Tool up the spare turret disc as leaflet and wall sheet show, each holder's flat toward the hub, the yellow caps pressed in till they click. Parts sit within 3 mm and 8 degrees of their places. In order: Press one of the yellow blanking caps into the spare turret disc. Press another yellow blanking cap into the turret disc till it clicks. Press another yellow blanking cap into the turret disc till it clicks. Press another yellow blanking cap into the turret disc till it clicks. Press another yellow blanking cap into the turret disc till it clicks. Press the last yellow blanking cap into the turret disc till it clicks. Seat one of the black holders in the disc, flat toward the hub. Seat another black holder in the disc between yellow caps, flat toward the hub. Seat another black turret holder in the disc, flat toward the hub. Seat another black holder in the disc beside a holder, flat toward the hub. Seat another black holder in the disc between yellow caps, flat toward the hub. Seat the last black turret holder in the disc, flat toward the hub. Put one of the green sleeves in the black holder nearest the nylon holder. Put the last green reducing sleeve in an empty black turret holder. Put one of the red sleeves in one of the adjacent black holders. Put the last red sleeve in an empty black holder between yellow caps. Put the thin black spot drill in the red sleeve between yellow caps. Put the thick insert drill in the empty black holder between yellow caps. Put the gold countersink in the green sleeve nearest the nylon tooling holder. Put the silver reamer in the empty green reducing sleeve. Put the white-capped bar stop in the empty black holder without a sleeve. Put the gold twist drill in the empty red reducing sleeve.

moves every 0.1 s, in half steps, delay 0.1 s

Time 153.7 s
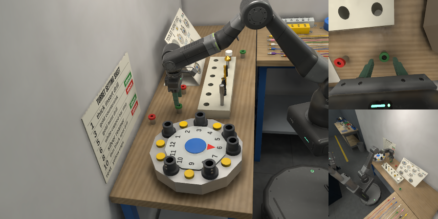C537 R488709539501600500477500403053e565606514

hold
R501498496
hold
hold
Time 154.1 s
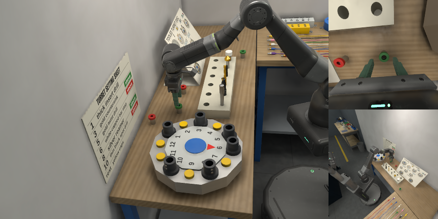C537 R488709539501600500477500403053e565606514

R503498497
hold
hold
R502514498500502502500
R502530498
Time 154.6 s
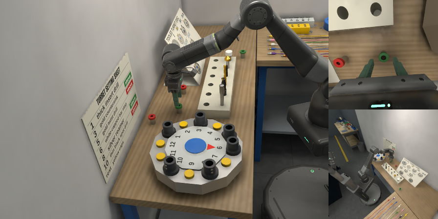C537 R488709539500600500477500403053e565606514

R502534498
R500528500500500500465
R502516500
R502506500
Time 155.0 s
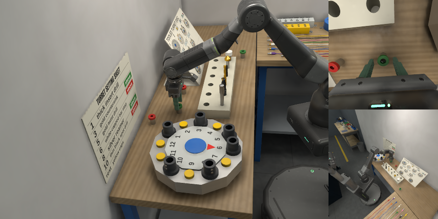C537 R488717539500600500476500403053e562609514

hold
hold
hold
hold
